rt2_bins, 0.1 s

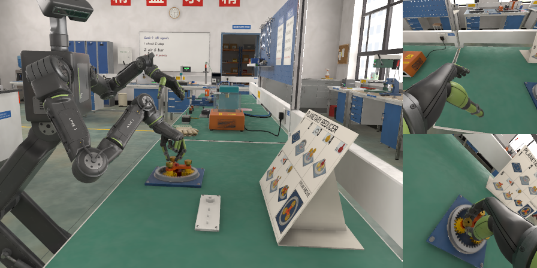R 434 -132 67, 1 1 -100, 99 -13 1, 16, tips 9 30 124, 24 61 125, 7 61 125, -10 43 56, -22 41 51. L 438 273 253, 12 -53 -84, -98 -22 -1, 96, tips 15 12 123, 21 -106 124, 4 -106 125, -13 -107 122, -28 -104 102. Base. Camera 399 -1332 399, 11 97 -20, 99 -11 2

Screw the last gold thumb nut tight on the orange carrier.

0 128 128 128 128 128 128 251 121 115 133 129 135 130 129 134 130 128 128 128 128 128 128 128 128 128 128 128 128 0 128 128 128 128 128 128 128 128 128 128 128 128 128 128 128 128 128 128
